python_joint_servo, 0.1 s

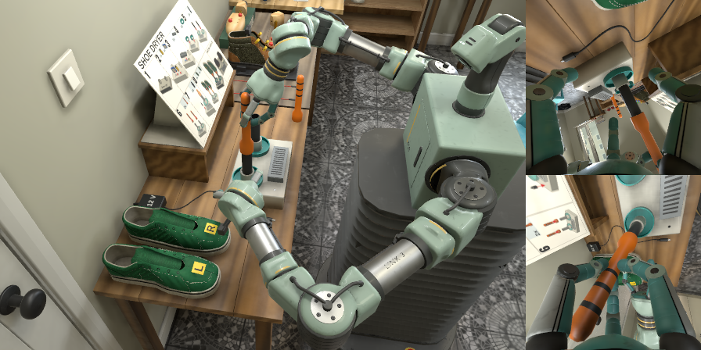R joints 103 19 -73 103 -141 123 84, 528 -26 291, 42 10 -90, -66 71 -23, 19, tips 0 -17 146, 13 8 145, -17 9 146. L joints 82 49 -82 104 -89 61 37, 518 100 139, 12 -70 -70, 99 13 4, 111, tips 0 64 147, 55 -32 147, -55 -32 147. Torso joints 265. Base. Camera 369 772 951, 10 -67 -73, -99 -15 1
right.servo_j([1.792, 0.340, -1.281, 1.789, -2.453, 2.144, 1.462])
right.gripper.move(0.019)
right.move_thumb(0.000, -0.017, 0.146)
right.move_index(0.013, 0.008, 0.145)
right.move_middle(-0.017, 0.009, 0.146)
left.servo_j([1.430, 0.858, -1.440, 1.819, -1.551, 1.072, 0.646])
left.gripper.move(0.111)
left.move_thumb(0.000, 0.064, 0.147)
left.move_index(0.055, -0.032, 0.147)
left.move_middle(-0.055, -0.032, 0.147)
torso.move(0.265)
base.move(0.000, 0.000, 0.000)

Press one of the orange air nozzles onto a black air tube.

right.servo_j([1.788, 0.340, -1.282, 1.790, -2.454, 2.142, 1.463])
right.gripper.move(0.004)
right.move_thumb(-0.001, -0.001, 0.138)
right.move_index(0.001, 0.001, 0.138)
right.move_middle(0.002, -0.006, 0.134)
left.servo_j([1.430, 0.857, -1.440, 1.818, -1.551, 1.072, 0.645])
